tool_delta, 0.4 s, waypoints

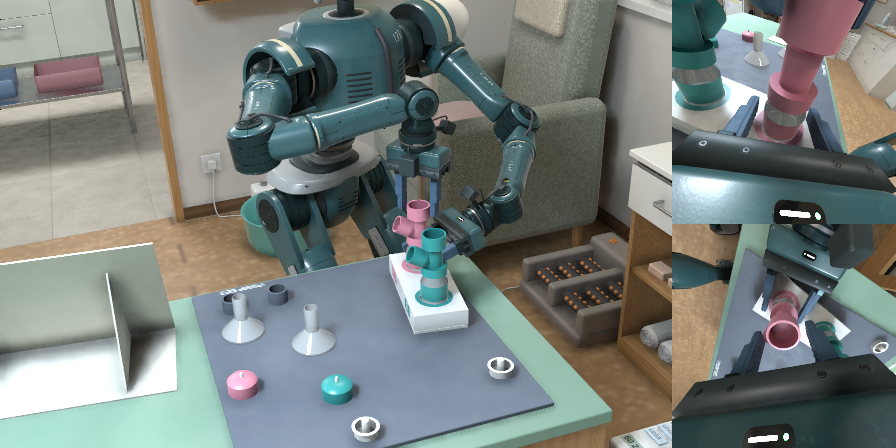R 113 715 1438, -1 100 0, 84 1 -54, 58. L 111 821 1438, -88 28 -38, -40 0 92, 67. Base. Camera 1673, -3 46 89, 100 6 0

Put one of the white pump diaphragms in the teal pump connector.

R441518463499506525476 L513509414518488482537 B500500500
